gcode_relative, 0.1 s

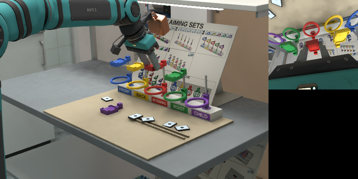R 642 382 161, 47 17 -87, -35 94 0, 38. Camera 92 -961 545, 32 90 -31, 94 -35 -4

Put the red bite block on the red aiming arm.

G91 G1 X0.1 Y0.1 Z-3.8 A0.0 B0.0 C0.0 S29.7
